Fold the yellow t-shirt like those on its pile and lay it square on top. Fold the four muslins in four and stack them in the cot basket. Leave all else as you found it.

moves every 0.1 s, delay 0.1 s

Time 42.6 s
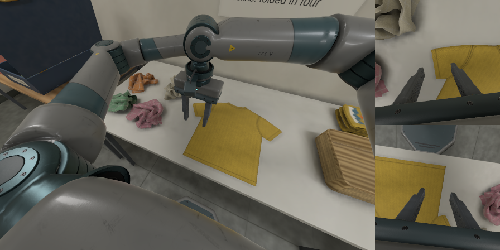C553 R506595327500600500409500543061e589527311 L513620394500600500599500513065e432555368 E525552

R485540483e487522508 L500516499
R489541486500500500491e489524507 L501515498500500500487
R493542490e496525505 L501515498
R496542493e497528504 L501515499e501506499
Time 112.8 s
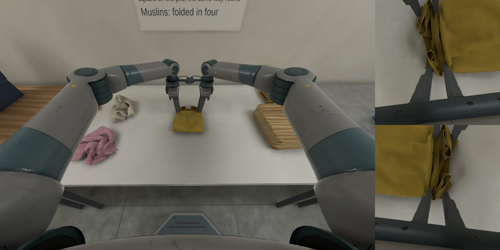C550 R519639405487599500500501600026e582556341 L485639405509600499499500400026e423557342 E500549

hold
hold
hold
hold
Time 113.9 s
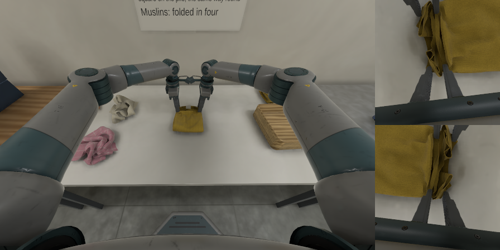C550 R519639406487599500501500600026e581557341 L485639406509600500499500400026e423557342 E500549

R500498514507501500500 L499499515507499500500
R500498516507501500500 L500499517507499500500
R500498517508501500500 L500498518508499500500
R500497518507500500500 L500496518507500500500
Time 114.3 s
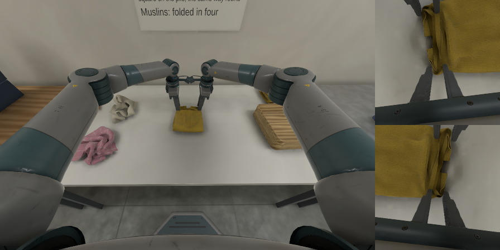C550 R519639410487599506501494600026e581556341 L485639410509599506500506400026e424557342 E500549

R500494517507500500500 L499494517507500500500
R500491515506500500500 L498491515507500500500
R501488511 L497488511
R501485508 L496484507
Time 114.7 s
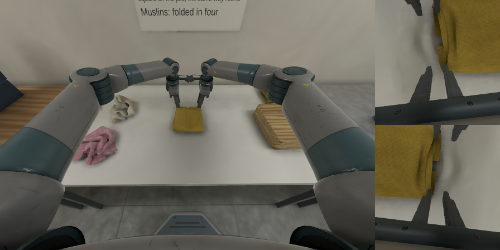C550 R519637417487598515501485599026e580556341 L485638417509599515500515401026e424557342 E500549

R501482505 L496481504e504490501
R501480502501500500500 L495480502
R501479499 L494480500
R501480497 L494481497
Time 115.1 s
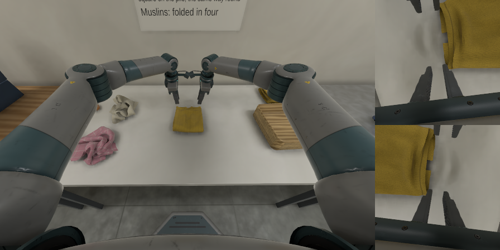C550 R519633419487598516501484599026e580553341 L484633419509598517500517401026e424553342 E500549

R500481495 L494482495
R500482492 L493483493
R500482490 L493483491
R500484489 L493484491
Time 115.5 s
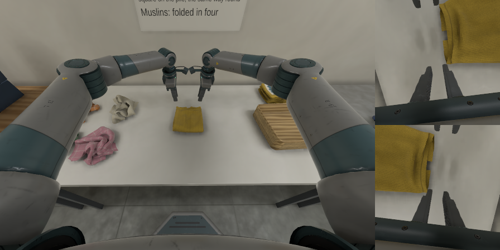C550 R519626419487598517501483598026e582550341 L481626418508598517500517402026e421550341 E500549

L496489493
R500495495
L500498498
hold
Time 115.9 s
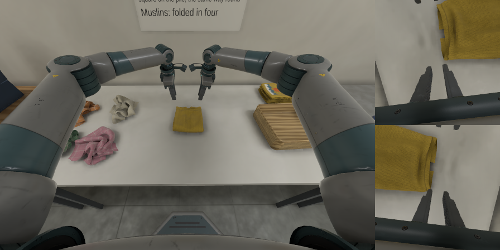C550 R519622416487598517501483598026e584547341 L480622417509598517500517402026e417548341 E500549

hold
hold
hold
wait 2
R500495490502501499503 L490492491499496500503
